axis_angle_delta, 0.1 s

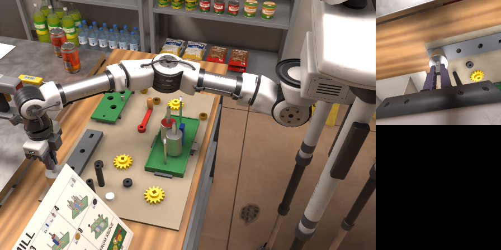R 878 251 144, 0 0 -100, 0 -100 0, 11. Base. Camera 372 836 938, 14 -72 -68, -98 -22 3

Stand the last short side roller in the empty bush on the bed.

position: 0.0 -0.1 0.5; gripper: 0.0
base: 0.0 0.0 0.0
